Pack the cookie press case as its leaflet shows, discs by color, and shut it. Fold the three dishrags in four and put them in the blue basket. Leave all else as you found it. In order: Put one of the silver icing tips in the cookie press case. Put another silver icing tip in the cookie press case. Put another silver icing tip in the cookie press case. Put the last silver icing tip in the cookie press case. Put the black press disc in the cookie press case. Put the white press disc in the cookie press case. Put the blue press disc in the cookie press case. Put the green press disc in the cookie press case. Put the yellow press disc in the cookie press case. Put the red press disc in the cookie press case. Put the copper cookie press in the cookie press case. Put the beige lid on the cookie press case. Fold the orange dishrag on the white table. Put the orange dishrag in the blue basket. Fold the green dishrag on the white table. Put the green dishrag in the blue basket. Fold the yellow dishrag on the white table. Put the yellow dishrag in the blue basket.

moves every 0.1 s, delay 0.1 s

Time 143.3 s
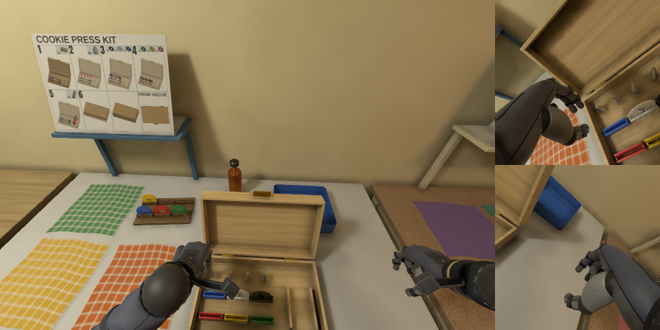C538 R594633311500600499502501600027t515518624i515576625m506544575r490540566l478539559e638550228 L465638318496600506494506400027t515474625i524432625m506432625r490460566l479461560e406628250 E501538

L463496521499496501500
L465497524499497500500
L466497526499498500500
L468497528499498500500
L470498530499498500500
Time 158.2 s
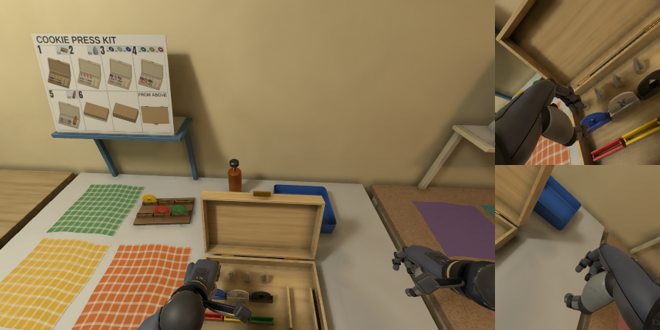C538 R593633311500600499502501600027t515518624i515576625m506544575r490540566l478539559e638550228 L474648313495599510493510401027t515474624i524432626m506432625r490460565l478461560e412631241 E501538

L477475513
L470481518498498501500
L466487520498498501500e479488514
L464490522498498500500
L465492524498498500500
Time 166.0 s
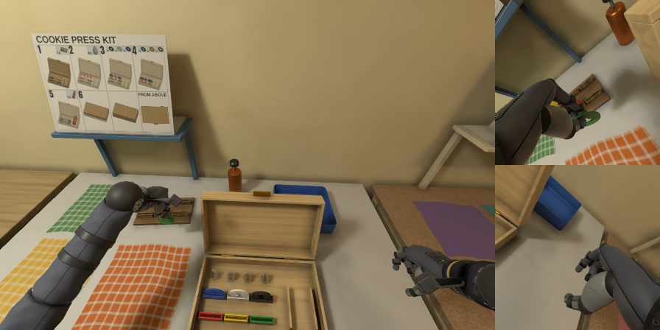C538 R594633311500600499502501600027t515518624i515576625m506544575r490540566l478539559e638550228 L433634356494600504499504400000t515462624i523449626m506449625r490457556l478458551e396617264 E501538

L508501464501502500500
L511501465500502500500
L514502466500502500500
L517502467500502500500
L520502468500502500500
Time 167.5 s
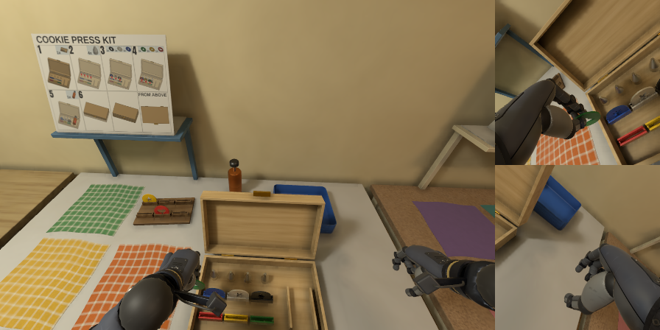C538 R593633311500600499502501600027t515518624i515576625m506544575r490540566l478539559e638550228 L468637309495600508491508401000t515462624i523449626m506449625r490457556l478458551e411631242 E501538

L535502489
L536502490
L536502490e530507505
L536501490e529505505
L535501490500501499500e530505503
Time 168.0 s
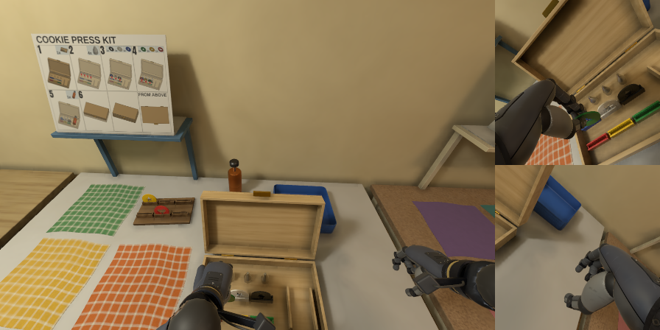C538 R593633311500600499502501600027t515518624i515576625m506544575r490540566l478539559e638550228 L488638303495599509490508401000t515462624i523449626m506449625r490457556l478458551e429636245 E501538

L535502490e530505502
L535504491
L532508492501500500500
L521516494
L510521497
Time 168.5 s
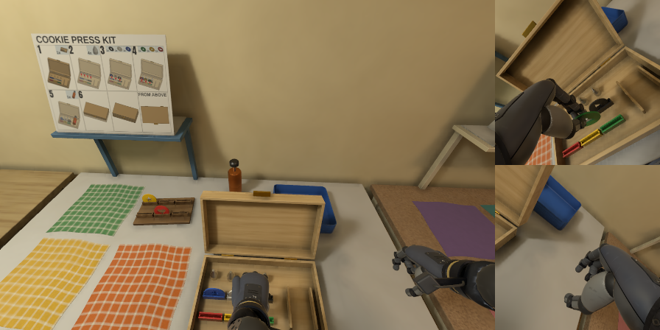C538 R593633310500600499502501600027t515518624i515576625m506544575r490540566l478539559e637550228 L506641298495599510489509401000t515462624i523449626m506449625r490457556l478458551e442637244 E501538

L503519499
L500514499
L499508500
hold
hold
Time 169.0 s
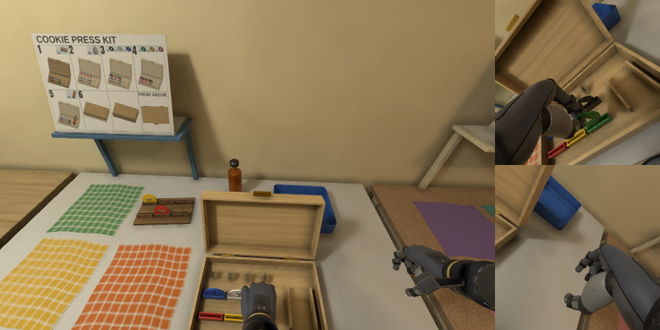C538 R594633311500600499502501600027t515518624i515576625m506544575r490540566l478539559e638550228 L508648298495599510489509401000t515462624i523449626m506449625r490457556l478458551e440637242 E501538

hold
hold
L500500500
L500501500500499500500
L500502500500497500500
L500503501499496500500
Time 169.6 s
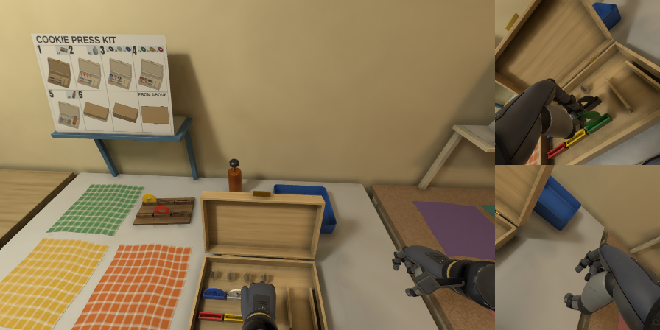C538 R594633310500600499502501600027t515518624i515576625m506544575r490540566l478539559e638550228 L508649298495599509491509401000t515462624i523449626m506449625r490457556l478458551e440637241 E501538

L500504501499496500500
L500505501499495501500t501483493m500506497
L500505501
L500505500
L500505500
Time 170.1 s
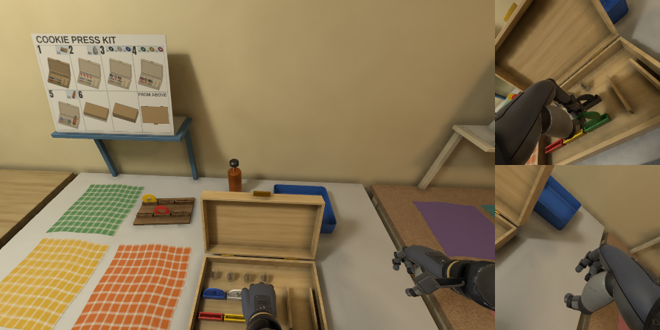C538 R593633310500600499502501600027t515518624i515576625m506544575r490540566l478539559e638550228 L508651298494600508497507400000t515462624i523449626m507448625r490457556l478458551e442637240 E501538

L500505500
L500505500
L500505500
L500505500e495499501
L500506499e495499501
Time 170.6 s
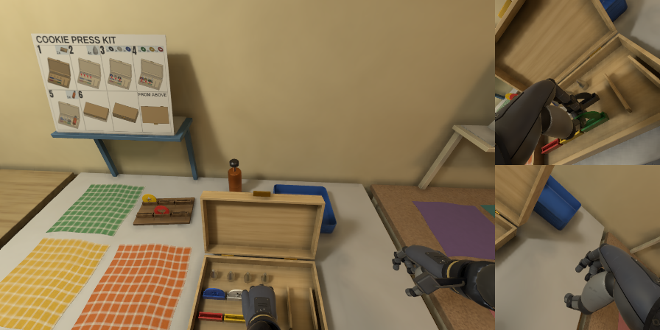C538 R593633311500600499502501600027t515518624i515576625m506544575r490540566l478539559e638550228 L508654298494600508497508400000t515462624i523449626m507448625r490457556l478458551e441637240 E501538

L499505500
L499504500
L500503500
hold
hold
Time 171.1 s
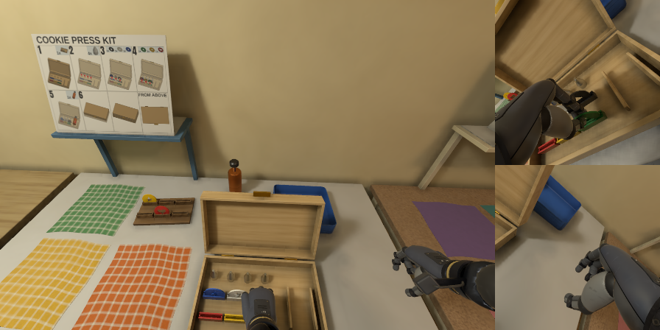C538 R593633310500600499502501600027t515518624i515576625m506544575r490540566l478539559e638550228 L508657298494600508497508400000t515462624i523449626m507448625r490457556l478458551e440637240 E501538

Lt501487495i499507497m499505497
Lt500496499i500502499m500502499
Lt500501500i500499500m500499500
Lt500502500i499498500m500498500
Lt500503500i499497500m500497500
Lt500504500i499496500m500496500
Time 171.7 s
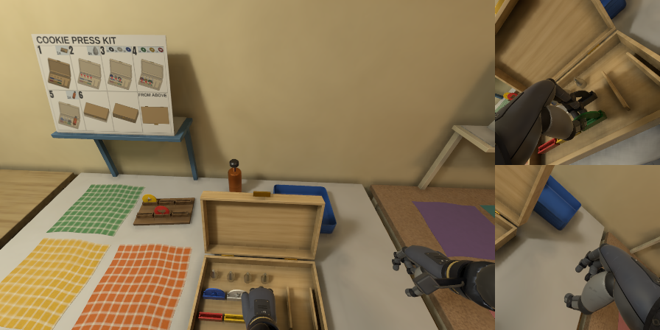C538 R593633311500600499502501600027t515518624i515576625m506544575r490540566l478539559e638550228 L508657298494600508497507400003t515464624i523447626m507446625r490457556l478458551e440637240 E501538

Lt500512500i500485500m500487500r500502503l501502502
Lt500510500m500487500r500503504l501503503
Lt500506500m500491500r500502507l500501504
Ll500501503
Lr500501503
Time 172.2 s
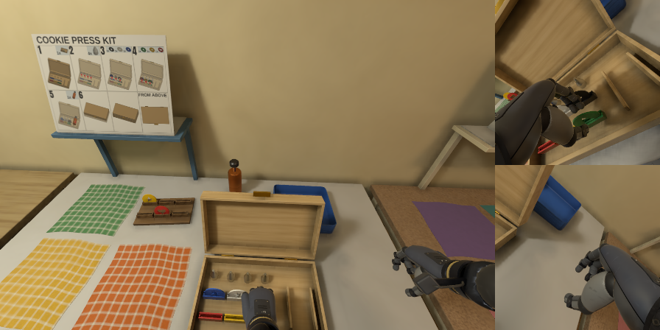C538 R593633311500600499502501600027t515518624i515576625m506544575r490540566l478539559e638550228 L508657298494600508497507400027t515475624i523432626m507432625r490460562l478461555e440637240 E501538

Lr500500502l500500502
Lr500500502l501500502
Lr500500502
Lr500500502l501500502
hold
Ll500500502
Ll500500501
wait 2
L500494500
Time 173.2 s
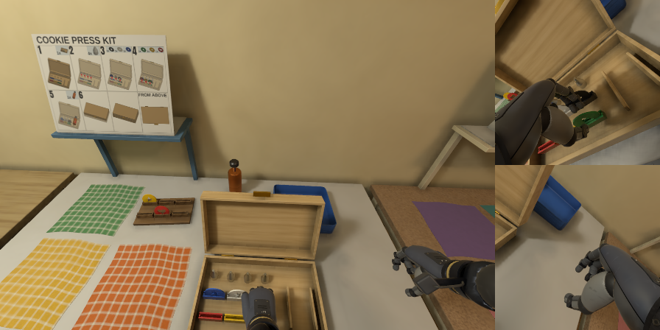C538 R593633311500600499502501600027t515518624i515576625m506544575r490540566l478539559e638550228 L508657298494600508497507400027t515475624i523432626m507432625r490460566l479461560e440637240 E501538

L500487500
L499479500
L497474501
L487474505
L476478510
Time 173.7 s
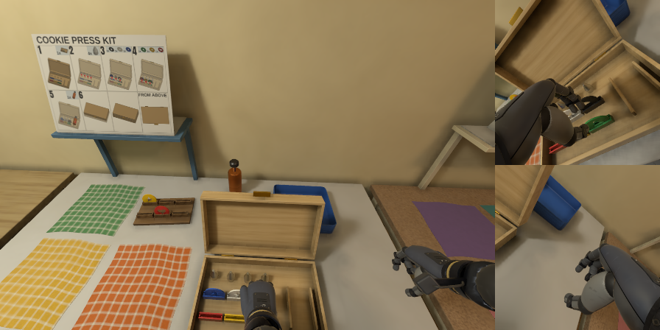C538 R593633311500600499502501600027t515518624i515576625m506544575r490540566l478539559e638550228 L507647299494600508497508400027t515475624i523432626m507432625r490460566l479461560e443637241 E501538

L467486513e479499509
L463493515499500499500e472498507
L462495516e470497504
L462495515e470495502
L462495515e469494502
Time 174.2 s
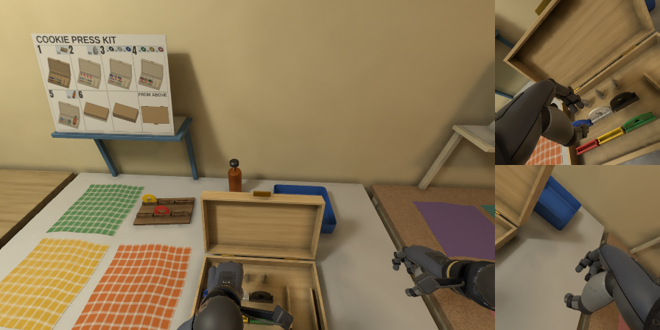C538 R594633310500600499502501600027t515518624i515576625m506544575r490540566l478539559e638550228 L486640307495600507497507400027t515475624i523432626m507432625r490460566l479461560e428636245 E501538

L462496516e470493501
L462496517e470491501
L463496518499500500500e471490502
L464496519e473489503
L464497521e475489503
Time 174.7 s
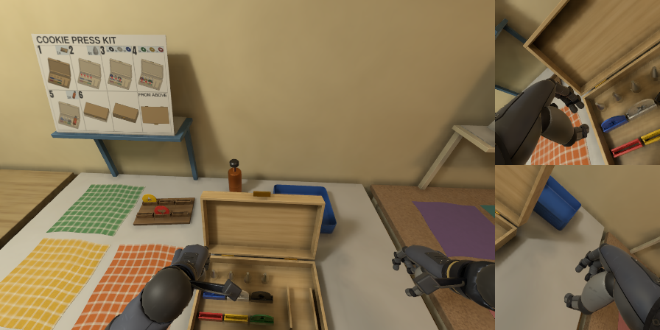C538 R594633311500600499502501600027t515518624i515576625m506544575r490540566l478539559e638550228 L467638316495600506497506400027t515475624i523432626m507432625r490460566l479461560e415632246 E501538

L465497523499499500500e478490505
L467497524499498500500e481490507
L469497526499498500500
L470498528499498500500
L470499529499498500500
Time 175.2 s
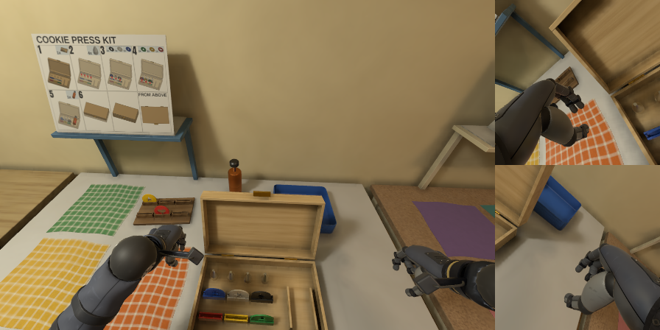C538 R594633311500600499502501600027t515518624i515576625m506544575r490540566l478539559e638550228 L447636330495600503500503400027t515475624i523432626m507432625r490460566l479461560e402625250 E501538

L471498530499498500500
L472499530499498500500
L473499531499498500500
L474499532499498500500
L475500533
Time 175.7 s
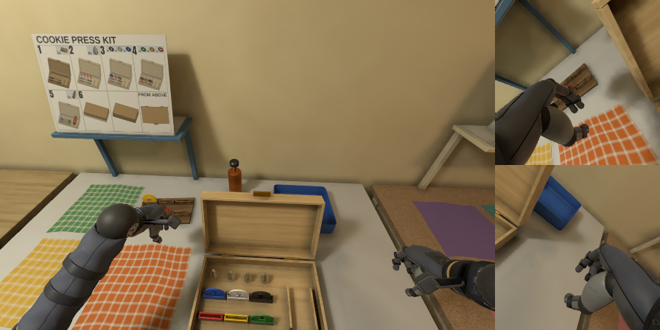C538 R594633311500600499502501600027t515518624i515576625m506544575r490540566l478539559e638550228 L432636348496600500503500400027t515475624i523432626m507432625r490460566l479461560e398620259 E501538

L475501533
L476500533
L477500534
L478501534
L479502535
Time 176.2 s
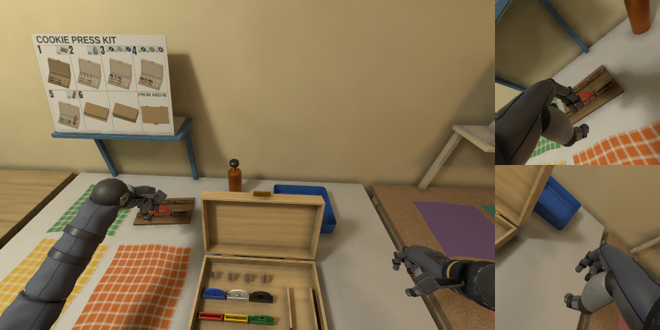C538 R594633311500600499502501600027t515518624i515576625m506544575r490540566l478539559e638550228 L419636366496600500504500400027t515475624i523432626m507432625r490460566l479461560e398615270 E501538

L479502535
L479501535
L479501535
L479501535
L480502534
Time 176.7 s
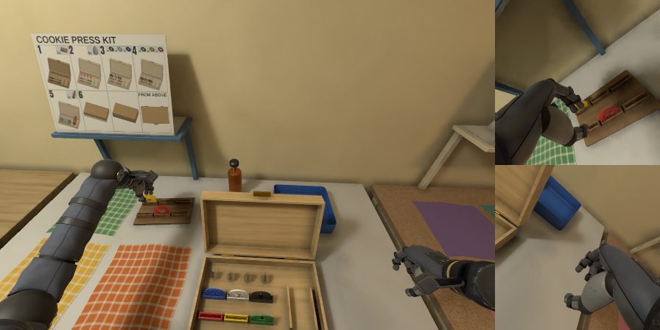C538 R594633311500600499502501600027t515518624i515576625m506544575r490540566l478539559e638550228 L407637386496600500504500400027t515475624i523432626m507432625r490460566l479461560e401607285 E501538

L480505534
L481509532
L487516523
L493522512
L497521505
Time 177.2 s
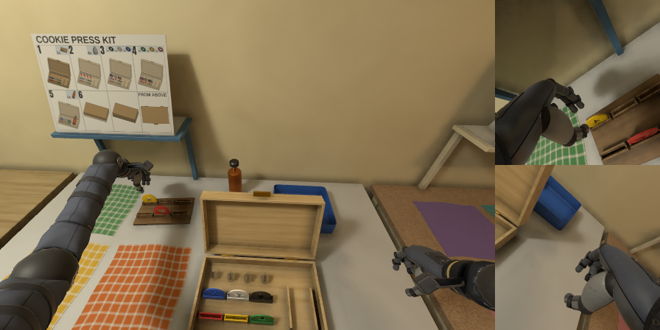C538 R593633310500600499502501600027t515518624i515576625m506544575r490540566l478539559e638550228 L398644400496600500504500400027t515475624i523432626m507432625r490460566l479461560e408598297 E501538

L499515501
L501509500
hold
L500500500
hold
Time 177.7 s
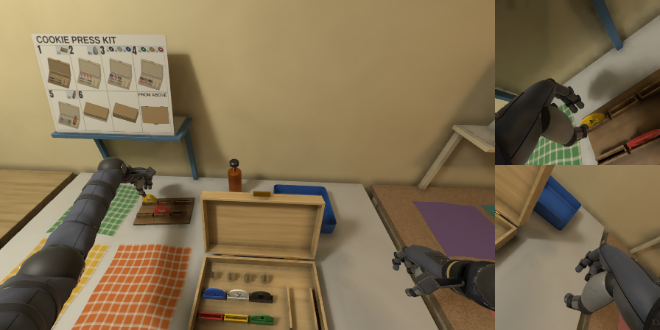C538 R594633311500600499502501600027t515518624i515576625m506544575r490540566l478539559e638550228 L398648400495600500504501400027t515475624i523432626m507432625r490460566l479461560e409599297 E501538

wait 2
L500501500
L500503500
L500505500499499501500
L500507500
L500508501
